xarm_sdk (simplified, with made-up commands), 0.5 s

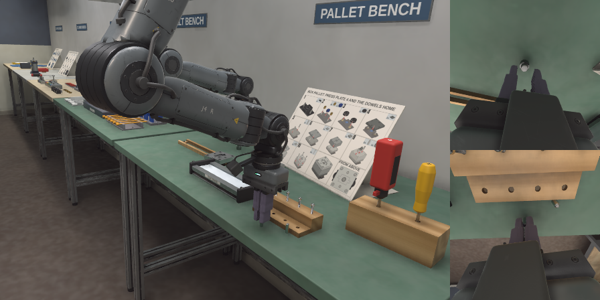R 199 -217 32, 0 0 -100, 15 -99 0, 7. L 541 313 51, 0 0 -100, 13 -99 0, 28. Base. Camera -308 -756 408, 56 77 -29, 81 -58 4
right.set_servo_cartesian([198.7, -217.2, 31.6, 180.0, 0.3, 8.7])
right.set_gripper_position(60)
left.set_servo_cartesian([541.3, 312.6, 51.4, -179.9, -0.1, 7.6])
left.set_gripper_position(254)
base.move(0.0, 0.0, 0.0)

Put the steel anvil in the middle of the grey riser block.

right.set_servo_cartesian([248.7, -171.6, 82.0, 179.9, 0.1, 14.1])
right.set_gripper_position(0)
left.set_servo_cartesian([541.3, 312.3, 51.4, -179.9, -0.1, 7.6])
base.move(-0.1, 0.0, 0.0)
